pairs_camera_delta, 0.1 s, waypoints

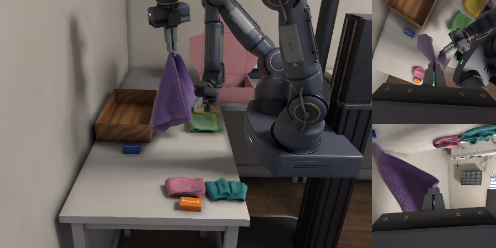R 20 -54 1135, -38 52 -77, 92 19 -33, 3. L -42 -228 1019, 6 83 55, 90 -29 34, 4. Base. Camera 1371, 3 -91 -42

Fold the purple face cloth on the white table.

R: position x=+4 y=-24 z=+21 rotation rx=+9.2 ry=-1.8 rz=-4.6 grip=+1 | L: position x=+9 y=+18 z=-16 rotation rx=+0.1 ry=+0.0 rz=+0.8 grip=+2 | base forward=+0 left=+0 turn_left=+0.0
